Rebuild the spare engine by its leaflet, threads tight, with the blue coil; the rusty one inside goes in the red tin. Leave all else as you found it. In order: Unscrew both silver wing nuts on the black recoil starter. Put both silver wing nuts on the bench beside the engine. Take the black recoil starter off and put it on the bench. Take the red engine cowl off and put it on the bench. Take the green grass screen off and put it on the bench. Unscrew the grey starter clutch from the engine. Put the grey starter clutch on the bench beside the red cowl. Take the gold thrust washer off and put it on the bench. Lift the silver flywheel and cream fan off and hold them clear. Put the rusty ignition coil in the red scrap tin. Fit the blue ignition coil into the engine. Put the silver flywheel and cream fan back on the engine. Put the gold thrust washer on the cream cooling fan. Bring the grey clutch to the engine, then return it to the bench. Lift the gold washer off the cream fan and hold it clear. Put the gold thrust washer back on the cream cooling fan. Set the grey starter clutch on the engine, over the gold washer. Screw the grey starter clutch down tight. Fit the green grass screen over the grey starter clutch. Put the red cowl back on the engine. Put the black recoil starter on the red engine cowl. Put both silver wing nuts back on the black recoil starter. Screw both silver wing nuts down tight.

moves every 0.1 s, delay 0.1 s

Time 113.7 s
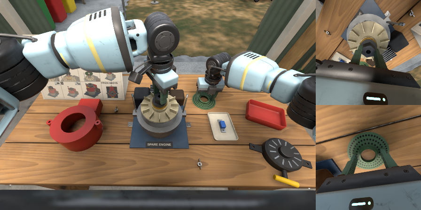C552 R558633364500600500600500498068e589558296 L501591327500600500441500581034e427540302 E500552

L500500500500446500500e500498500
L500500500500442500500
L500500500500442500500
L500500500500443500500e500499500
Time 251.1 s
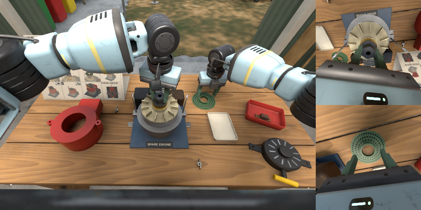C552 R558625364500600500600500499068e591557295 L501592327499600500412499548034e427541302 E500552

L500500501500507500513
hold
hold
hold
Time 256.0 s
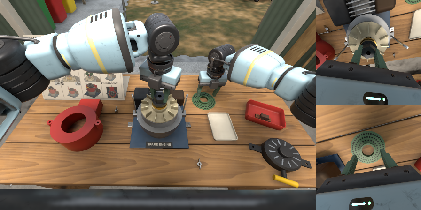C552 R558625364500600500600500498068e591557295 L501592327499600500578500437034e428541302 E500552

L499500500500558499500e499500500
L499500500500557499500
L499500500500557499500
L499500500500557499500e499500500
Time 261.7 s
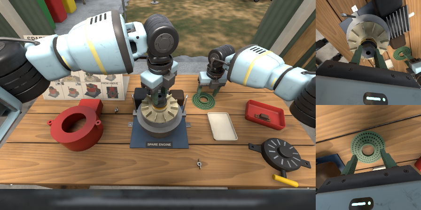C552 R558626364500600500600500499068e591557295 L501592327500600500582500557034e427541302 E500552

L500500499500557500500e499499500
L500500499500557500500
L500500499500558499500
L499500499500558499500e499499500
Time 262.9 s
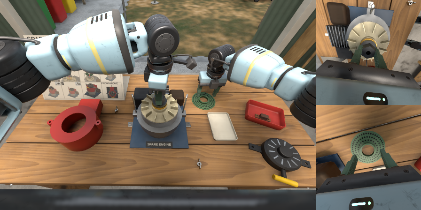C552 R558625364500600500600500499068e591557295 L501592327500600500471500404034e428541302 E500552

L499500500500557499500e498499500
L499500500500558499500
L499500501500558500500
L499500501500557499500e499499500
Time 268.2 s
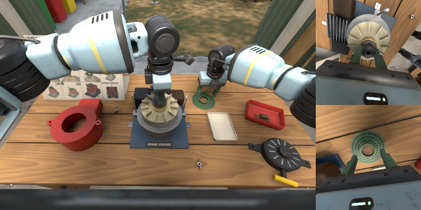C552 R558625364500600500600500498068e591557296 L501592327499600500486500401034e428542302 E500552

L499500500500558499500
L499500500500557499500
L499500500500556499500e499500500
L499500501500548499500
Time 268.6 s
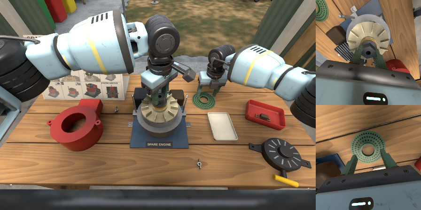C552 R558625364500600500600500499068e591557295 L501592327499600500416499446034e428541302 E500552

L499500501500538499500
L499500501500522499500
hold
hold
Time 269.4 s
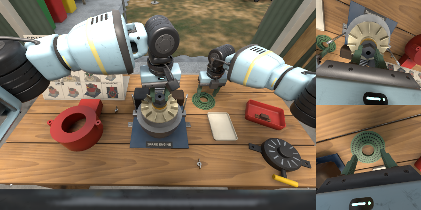C552 R558625364500600500600500499068e591557296 L501592327500600500400500495034e427542302 E500552

L499500501500515500500e500497500
L499500501500517500500
L499500501500517500500
L499500501500517500500
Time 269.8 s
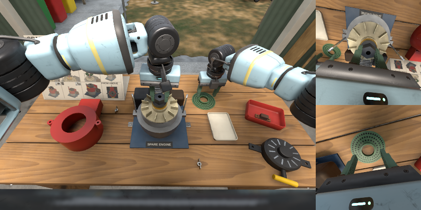C552 R558625364500600500600500498068e591557296 L501592327499600500402499518034e427541302 E500552

L499500501500517500500
L499500501500518500500
L500500501500518500500
L500500501500517500500
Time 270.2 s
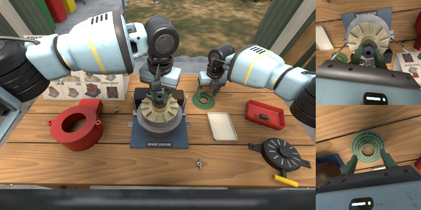C552 R558625364500600500600500499068e591557296 L501592327499600500409499543034e427542302 E500552

L500500501500516500500
L500500501500512500500
L500500501500507500500e500497500
hold
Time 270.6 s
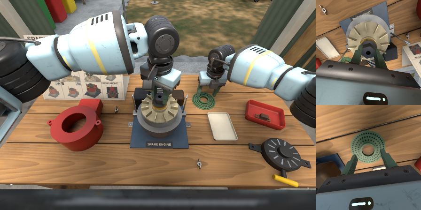C552 R558625364500600500600500499068e591557296 L501593327499600500418499557034e428541302 E500552

hold
L500500500500500500500
hold
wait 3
R500506500
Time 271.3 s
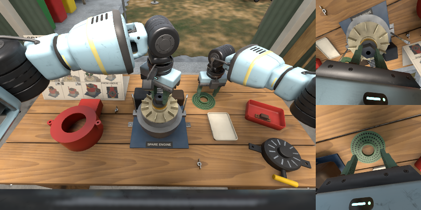C552 R558625364500600500600500499068e591557295 L501592327499600500418500558034e428541302 E500552

R499513500
R499519500
R500520500
R500514500
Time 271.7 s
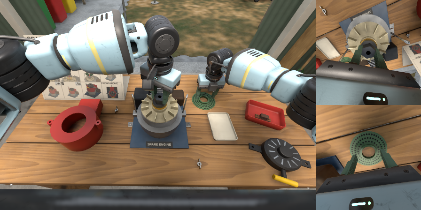C552 R558630364500600500600500498068e589559296 L501592327499600500418500558034e428541302 E500552

R500506500
R500502500
hold
hold
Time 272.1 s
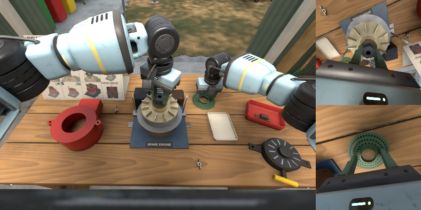C552 R558634364500600500600500498068e588561295 L501592327499600500418499558034e428541302 E500552

R500500500500500500467 L500500500500500500514
hold
hold
hold
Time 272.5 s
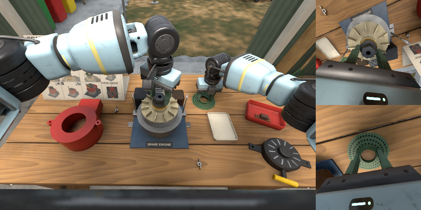C552 R558634364500600500600500498051e588561295 L501592327499600500418499558048e428541302 E500552

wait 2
R500493500 L500494500
R499484499 L499487500500499499500
R497468498 L493479499500495499500
R495455497 L484476498500488500509
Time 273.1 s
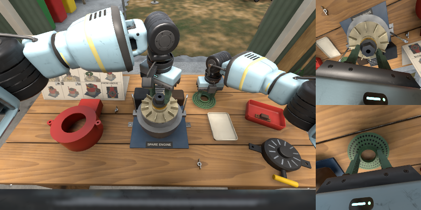C552 R558629364500600500600500499051e591558295 L501589327500600500417500556048e426539302 E500552

R491444496 L468481496500477500500
R489441494 L455490494500467500500
R488438493 L445497494500460500500e449497486
R486439492 L443500493499458500500
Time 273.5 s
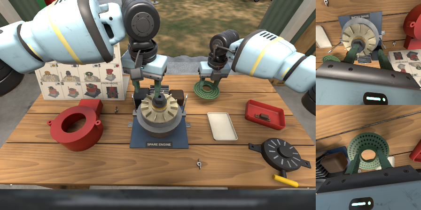C552 R554605362500600501600500499051e594546296 L485582325500600501402500520057e409536298 E500552

R482446489 L443503492499457500500
R475455484 L443507493499457501500
R464468478 L445514494499459501500
R455480472 L447520494500460500500e459508471
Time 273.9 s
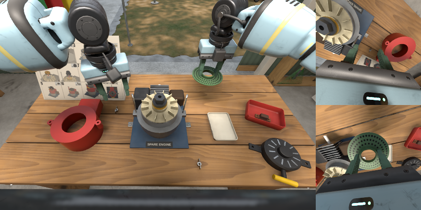C552 R545583356500600501600500498051e592537296 L460584322500600500409500458057e388539288 E500552

R449489468 L447524493500460500500e461508468
R447493467 L447525494500461500500e465510467
R446497466 L448527494499461500500e468511466
R448500467 L450527494499462500500e471509465
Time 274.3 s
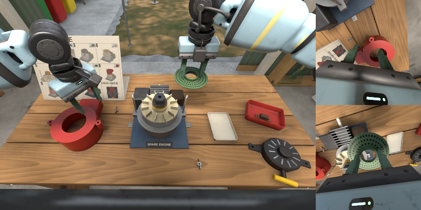C552 R523579342501600500600499499051e584535299 L437595320500600500449500414057e372543273 E500552

R451503469 L456526495500467500500
R458507473 L464525496500474501500
R471511482 L478522497500483501500
R485511491 L491515499500492500500
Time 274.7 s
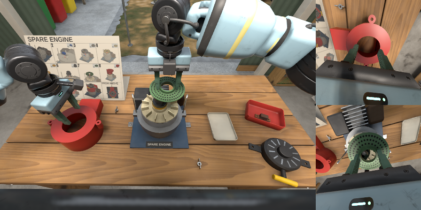C552 R504581330501600500600499499051e575535301 L421605318500600500489500401057e365546264 E500552

R495508496 L498508500
R499504499 L500503500
L500501500
hold
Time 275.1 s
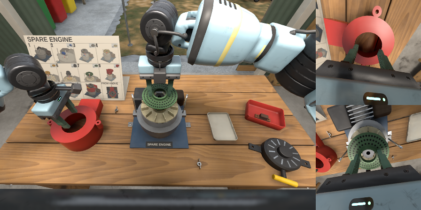C552 R500584327500600500600500499051e572537301 L418609318500600500496500400057e364548262 E500552

hold
R500500500 L500500500
R500501500
R500503500
R500505500
R500505500
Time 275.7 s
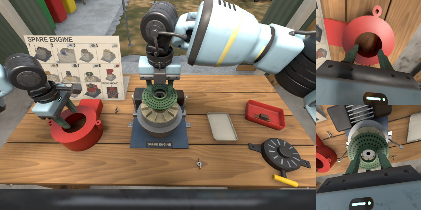C552 R500585328500600500600500499051e572538302 L418609318500600500496500400057e364548262 E500552

R500505500
R500505500
R500505500
R500504500
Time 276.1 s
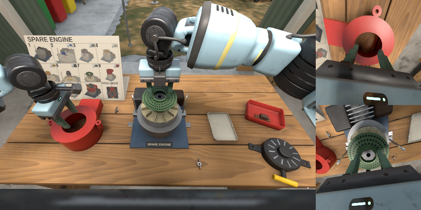C552 R500587328500600500600500499051e572539302 L418609318500600500496500400057e364548262 E500552

R500505500
R500505500
R500505500
R500505500
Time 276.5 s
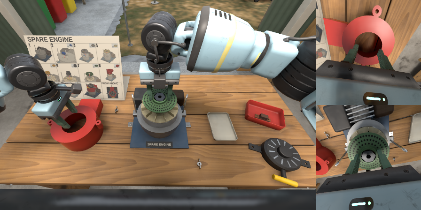C552 R500590328500600500600500499051e572540302 L418609318500600500496500400057e364548262 E500552

R500505500
R500505500
R500503500
R500502500
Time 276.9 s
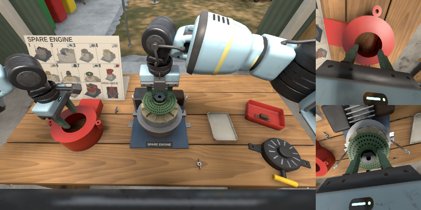C552 R500591328500600500600500499051e572541302 L418609318500600500496500400057e364548262 E500552

hold
hold
L500506500
L500513500
L500517501
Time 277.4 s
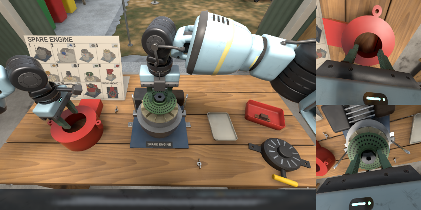C552 R500591328500600500600500499051e572541302 L418611318500600500496500400057e364548262 E500552

L500517501
L500512500500499500500
R500503500500500500517 L500506501500499500514
hold
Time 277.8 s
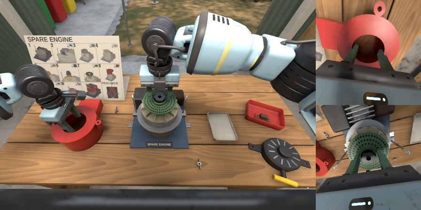C552 R500592328500600500600500499060e572541302 L418617318500600500497500400064e365551263 E500552

hold
L500500500
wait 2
R500495500 L501493500500500500508
R502487499500500500492 L502484500
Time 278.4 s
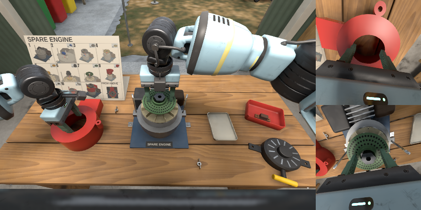C552 R500592328500600500600500499068e572541302 L418617318500600499497499400070e365551263 E500552

R510478497500501500500e510484498 L508470501
R522474493500502500500e521483496 L516459501
R538479489500503500500 L526451503e510482517
R551491485500504500500 L532448504e514479522
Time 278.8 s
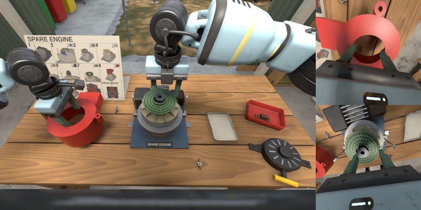C552 R510582325500600500600500496060e582535300 L425601318500600499497499400071e367545267 E500552

R558502484500505500500 L535447505501501500500
R559511483499505500500 L535449504
R558515483500505500500 L535447504
R557519482500505499500 L536449504
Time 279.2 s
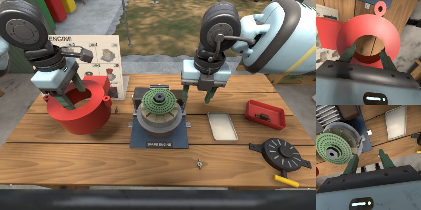C552 R535584317500600501599500489060e606538289 L440577320500600500496500400071e376536277 E500552

R557521482499505499500e548509463 L540455504e531474526
R558521483499505500500e545507459 L544464505e536469522
R558520483500505500500 L551477506e539471522
R558521483500505500500 L557488507e546480524
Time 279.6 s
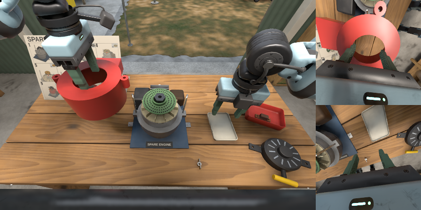C552 R557593311500600500598500482060e622541277 L456563322500600500497500400071e387527285 E500552

R557521483499505500500 L561494508e550489524
R557520483499505499500 L562496508e553492521
R557520483500505499500 L561498508500499500500e555493517
R557520483500505500500 L558500507
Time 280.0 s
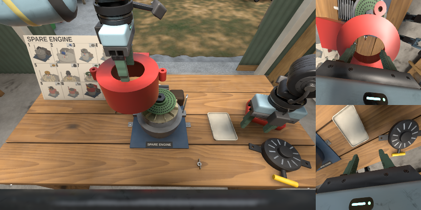C552 R581602304500600500597500474060e637544255 L483561325500600500497500400071e409521295 E500552

R557520482500505500500 L546509505
R556521483500505500500 L532521504
R551521485500505499500 L515531503
R544522487500504499500 L505537502
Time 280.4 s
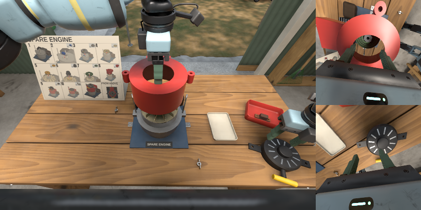C552 R608612296500600500594500466060e644544229 L501569327499600500497500400071e429524301 E500552

R529520491 L500532501e495514502
R515516495500501500500 L499522500
R506510498 L499511500
L499504500
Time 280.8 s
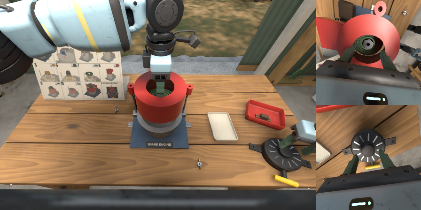C552 R617619293500600500593500464060e645543224 L501579327500600500497500400071e428529301 E500552

R499501500 L500500500
hold
R500500500 L500499500
hold
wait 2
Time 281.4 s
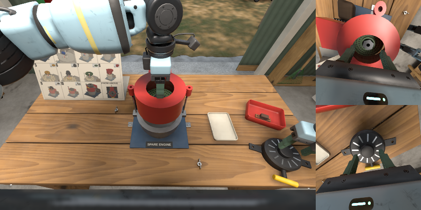C552 R617619293500600500593500464060e645544224 L501580327500600500497500400071e428529301 E500552

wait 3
L500500500
L500502500
L500504500
L500505500
L500505500
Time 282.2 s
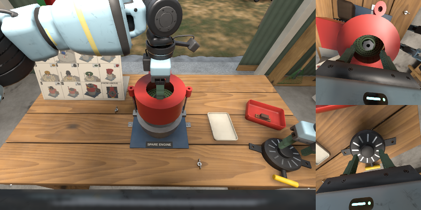C552 R617619293500600500593500464060e645544224 L501581327500600500497500400071e428530301 E500552

L500504500
L500504499
L500505499
L500505500
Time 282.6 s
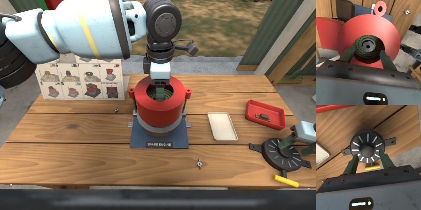C552 R617619293500600500593500464060e645544224 L501584327500600500497500400072e428531302 E500552

L500504500
L500504500
L500505500
L500505500
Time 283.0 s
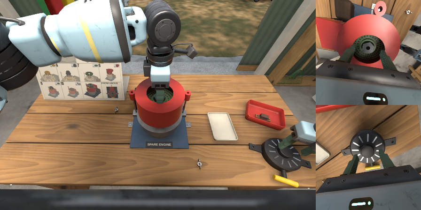C552 R617619293500600500593500464060e645544224 L501586327500600500497500400072e428532302 E500552

L500504500
L500504500
L500504500
L500505500
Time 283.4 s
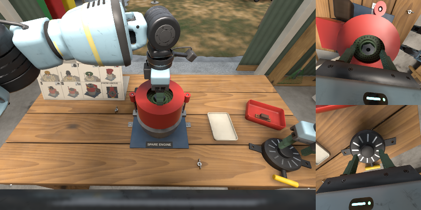C552 R617619293500600500593500464060e645544224 L501589327500600500497500400072e428534302 E500552

L500504500
L500504500
L500504500
L500505500
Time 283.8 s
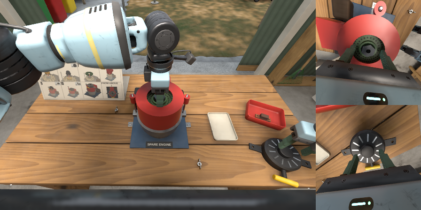C552 R617619293500600500593500464060e645544224 L501591327500600500497500400072e427535302 E500552

L500505500
L500503500
L500502500
L500503500
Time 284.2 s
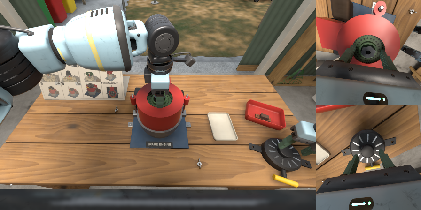C552 R617619293500600500593500464060e645544224 L501592327500600500497500400072e427536302 E500552

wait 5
R499506501
R499512502
R499516502
R499516501
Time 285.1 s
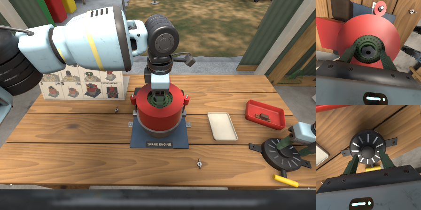C552 R617622293500600500593500464060e645544225 L501592327500600500497500400072e427536302 E500552

R499511500
R500505500
R500502500
hold
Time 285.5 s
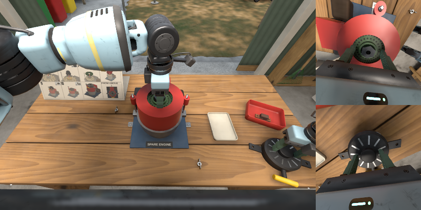C552 R617627294500600500593500464060e645545227 L501592327500600500497500400072e427536302 E500552

hold
R500500501500500500468 L500503500500500500490
L500503500500500500490
L500502500500500500490
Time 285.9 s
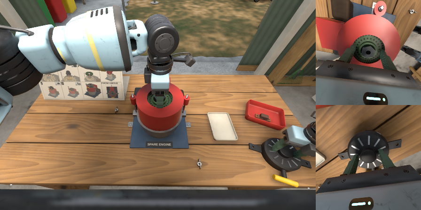C552 R617627294500600500593500464052e645545227 L501592327500600500497500400062e427536302 E500552

L500500500500500500495
hold
hold
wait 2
R499493500 L500494500
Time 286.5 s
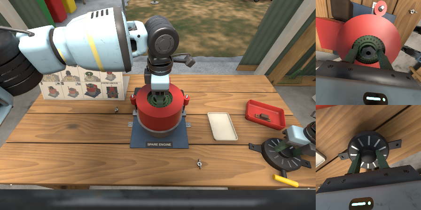C552 R617627294500600500593500464043e645545227 L501593327500600500497500400057e427536302 E500552

R497485501 L498486500500499500461e499489499
R489476503 L491479503500492500500
R479469506500499500500 L481477506500484500500
R466465510500497500500 L466482512500471500500
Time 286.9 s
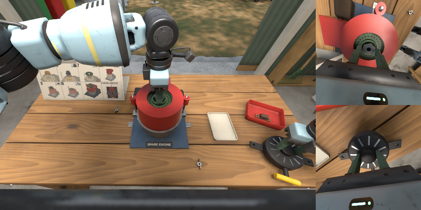C552 R614621294500600500593500464043e644544227 L500588328500600500502500400034e426533302 E500552

R457466513500496500500 L453489517500460500500
R452467515500496500500e493499536 L447498519500455500500e462496490
R451467515500496500500e490496541 L447506519499455500500e464499489
R452467515500495500500e488495542 L452518518499458500500
